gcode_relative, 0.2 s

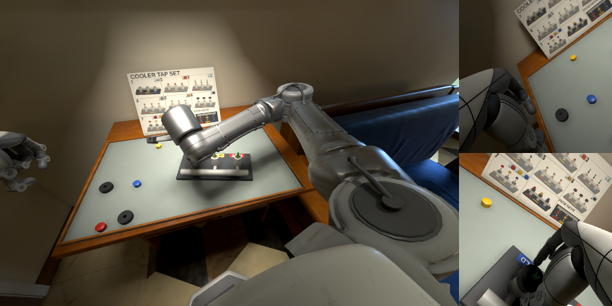R 564 -115 92, 0 0 -100, 93 -36 0, 30, tips 13 19 134, 16 82 136, 7 47 73, -11 44 65. L 528 238 225, 0 0 -100, -97 26 0, 15, tips 16 -28 122, 18 -73 123, 7 -47 80, -11 -44 71. Base. Camera 127 -39 508, 62 -35 -70, -49 -87 0

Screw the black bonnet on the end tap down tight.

T1 G91 G1 X0.0 Y0.0 Z0.0 A0.0 B0.1 C4.2 S30.5
T1 M100 (thumb) 0.5 0.9 -0.1
T1 M100 (middle) 0.0 0.0 2.8
T1 M100 (ring) 0.0 -0.7 2.7
T2 G91 G1 X0.0 Y0.0 Z0.0 A0.0 B0.0 C0.0 S15.6
